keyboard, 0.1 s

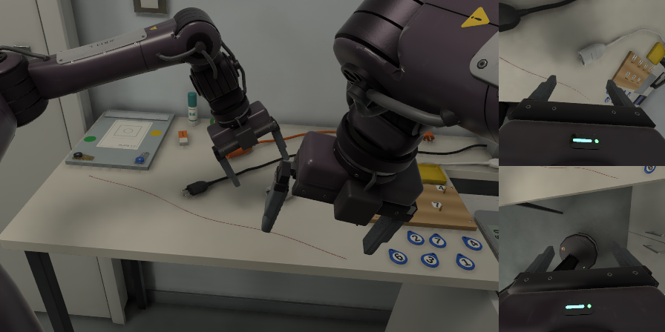R 93 311 341, -18 96 22, 98 19 -6, 110. L 38 442 663, 41 91 7, 87 -41 28, 98. Camera 549, 2 55 83, 100 -4 0

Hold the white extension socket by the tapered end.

R> f4 w8 i2 q5 j1 x16 L> d5 f3 w4 i2 e5 j1 x7
